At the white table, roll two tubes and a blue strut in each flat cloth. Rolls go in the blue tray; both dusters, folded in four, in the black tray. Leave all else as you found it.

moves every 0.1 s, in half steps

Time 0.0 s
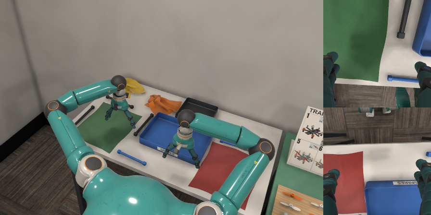C539 R535753469500600500410500543126t500425646i512574647m488574647e603708442 L464764539500600500590500456126t500575645i512426647m488426647e401717502

Rt500501500i500499500m500499500 Lt500499500i500501500m500501500
R503502505500496500500t500509500i500491500m500491500 L501500502t500491500i500509500m500509500
R507502512500490500500t500512500i500488500m500488500 L505502505t500488500i500512500m500512500
R512504524501484498500t500511500i500489500m500489500 L510502509499500498500t500489500i500511500m500511500
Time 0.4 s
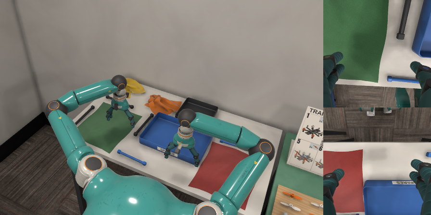C539 R536753471500600500408500539111t500435646i512563647m488563647e604709443 L465765540500600500590500456112t500565646i512436647m488436647e401717502

R517506534501476498500t500508499i500490499m500490499 L513504512t500492500i500511500m500511500
R518508538501472498500t500506500i500489500m500489500 L515504513499502498500t500493500i500511500m500511500
R520508539501470498500t500506500i500489500m500489500 L515504513499502498500t500494500i500511500m500511500
R520508539501470498500t500506500i500488500m500488500 L515502515t500494500i500511500m500511500
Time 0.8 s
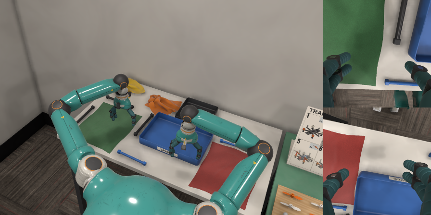C539 R540755479501600501402501519091t500443646i512551647m488551647e603712444 L468765543502600498589498455091t500557646i512449647m488449647e404718504

R518508538501472498500t500507500i500489500m500489500 L515502515499502498500t500494500i500511500m500511500
R518508538501472496500t500508500i500489500m500489500 L515504515499502496500t500493500i500511500m500511500
R520508539501470496500t500508500i500488500m500488500e495500505 L515504515t500492500i500511500m500511500
R520508539501470498500t500509500i500488500m500488500e496488499 L515504513501500498500t500491500i500512500m500512500
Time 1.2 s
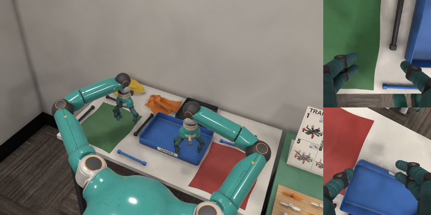C539 R544756488503600501400503497068t500452646i512537647m488537647e603714446 L472766546504600498589495454070t500548646i512462647m488462647e407719506

R520506539502472499500t500509500i500488500m500488500e496488499 L515502513499500498500t500491500i500512500m500512500
R520506539502472499500t500509500i500495500m500495500e498498501 L515502515499502498500t500491500i500512500m500512500
R520508539501470498500t500511500i500494500m500494500 L515502515499502496500t500491500i500506500m500506500
R518508538501472498500t500512500 L515504515t500489500i500506500m500506500
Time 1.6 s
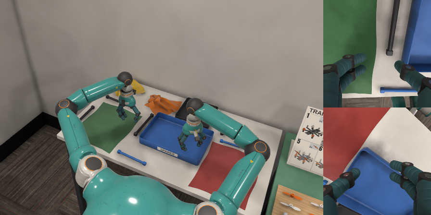C539 R548758495504600502402504478051t500462646i512530647m488530647e602714446 L474767549506600497588493454049t500539646i512473647m488473647e410720508

R518508538501472498500t500505500i500499500m500499500 L515504515499500498500t500488500
R520506539501470498500t500507498i500492498m500492498 L515504515499502498500t500498499i500503499m500503499
R520508539502470499500t500505500i500499500m500499500 L515504515t500492498i500507498m500507498
R518508538502472499500t500507499i500495499m500495499 L515504513501500498500t500495500i500500499m500500499
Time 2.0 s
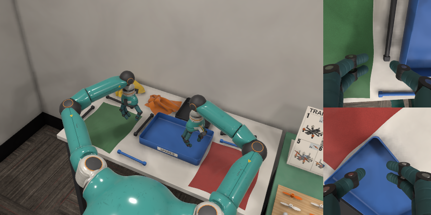C539 R553759504504600504411505455035t500472645i512524646m488524646e600716448 L478768552507600496588491453033t500528645i512479646m488479646e414721510

R518508538501472496500t500513497i500492498m500492498 L515502513499500496500t500492498i500503499m500503499
R518506538501472496500t500500501i500502500m500502500 L515502515t500489497i500506498m500506498
R518506538501470498500t500497501 L515504515499502498500t500500501i500498501m500498501
R520508539501470498500 L516504515499502498500t500503502
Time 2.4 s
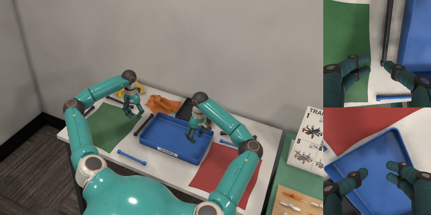C539 R557761513505600505423507437032t500475645i512524646m488524646e597718451 L481768555510599494587489452024t500522644i512480645m488480645e417722512

R520508539502472499500 L516502515t500505502
R520508539502472499500 L515502515501500496500
R520508539501472498500t500499500 L515504513
R518508538501470496500 L515504515499502498500
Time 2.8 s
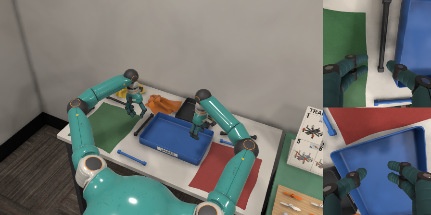C539 R561762521505600506438508422035t500473645i512526646m488526646e594720453 L485769558512599494587487452031t500525646i512477647m488477647e421723513

R520508539501470496500 L515504515499502498500
R520508539501472498500 L515502513499500496500
R520508539501472498500 L515502513499500496500
R518506538502470499500 L515504515499502498500
